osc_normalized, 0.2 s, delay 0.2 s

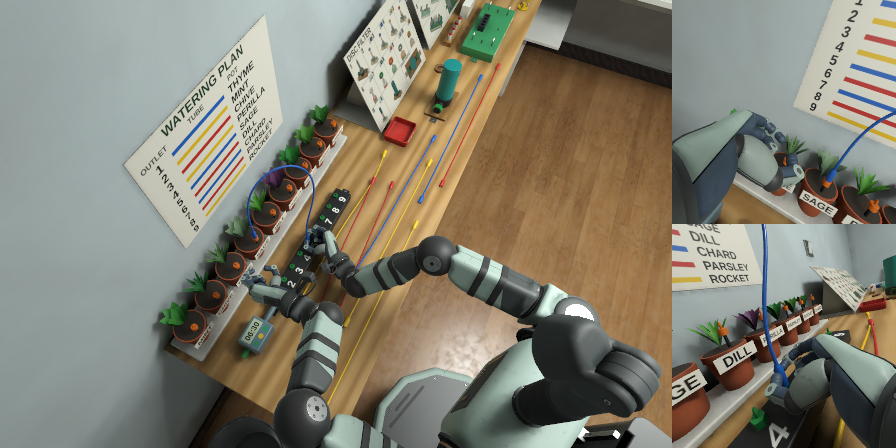R 704 -40 48, 86 41 -30, 47 -87 17, 2, tips 17 27 90, 17 46 92, 5 38 52, -8 37 47. L 659 143 207, 84 -43 -31, -49 -87 -12, 10, tips 15 -23 91, 15 -56 92, 5 -36 62, -8 -34 55. Base. Camera 242 293 1151, 34 -34 -88, -72 -70 -1

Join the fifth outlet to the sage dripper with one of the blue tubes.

[-0.031, -0.018, 0.005, 0.000, 0.000, 0.000, 0.90, 0.000, 0.000, 0.000, -0.001, 0.007, 0.001, 0.000, 0.000, 0.000, 0.000, 0.000, 0.000, -0.026, 0.015, -0.023, 0.076, 0.060, -0.030, 0.73, 0.000, 0.000, 0.000, 0.000, 0.000, 0.000, 0.000, 0.000, 0.000, 0.000, 0.000, 0.000, 0.000, 0.000, 0.000]
